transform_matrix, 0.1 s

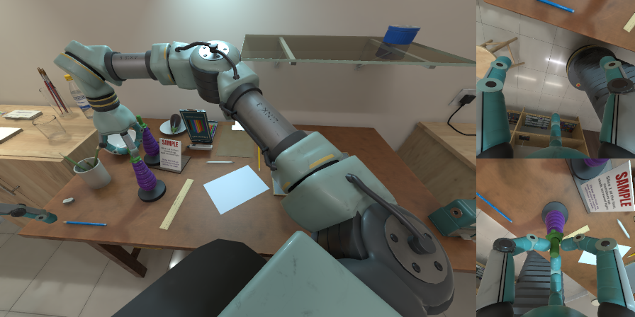R 600 -79 197, 0 0 -100, -45 -89 0, 19, tips 0 -18 132, 15 8 133, -15 9 133. L 480 201 210, 0 0 -100, 0 -100 0, 142, tips 0 82 147, 71 -41 147, -71 -41 147. Base. Head -41 43. Camera 89 -54 549, 55 -48 -69, -66 -75 0
right matrix: 0.891 -0.455 0.000 0.600 -0.455 -0.891 -0.004 -0.079 0.001 0.004 -1.000 0.197; gripper: 0.019; thumb: 0.000 -0.018 0.132; index: 0.015 0.008 0.133; middle: -0.015 0.009 0.133
left matrix: 1.000 0.000 -0.002 0.480 0.000 -1.000 -0.001 0.201 -0.002 0.001 -1.000 0.210; gripper: 0.142; thumb: 0.000 0.082 0.147; index: 0.071 -0.041 0.147; middle: -0.071 -0.041 0.147
base: 0.000 0.000 0.000
head: -0.719 0.751

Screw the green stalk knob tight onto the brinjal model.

right matrix: 0.984 0.177 0.001 0.600 0.177 -0.984 -0.004 -0.078 0.000 0.004 -1.000 0.198; index: 0.016 0.008 0.133
left matrix: 1.000 0.000 -0.002 0.480 0.000 -1.000 0.000 0.201 -0.002 0.000 -1.000 0.210
